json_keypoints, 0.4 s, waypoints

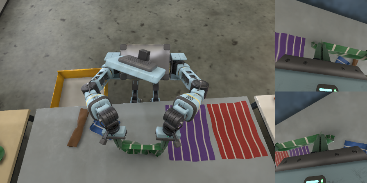R 676 -121 1161, 49 15 -86, -2 -98 -18, 2. L 674 110 1160, 48 -14 -86, 0 -99 16, 2. Base. Camera 776 23 2000, -45 -7 -89, -4 100 -5
{"right": {"points": [617.5, -139.0, 1264.5, 676.0, -110.5, 1163.2, 675.7, -132.5, 1159.2]}, "left": {"points": [615.9, 127.5, 1264.1, 673.6, 99.2, 1162.2, 673.7, 121.2, 1158.5]}, "base": [0.0, 0.0, 0.000]}

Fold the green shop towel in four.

{"right": {"points": [589.8, -139.7, 1241.0, 639.4, -111.8, 1134.8, 638.9, -132.4, 1131.2]}, "left": {"points": [587.6, 128.2, 1239.3, 636.8, 101.9, 1132.6, 636.6, 121.7, 1129.5]}, "base": [-0.1, 0.0, 0.000]}
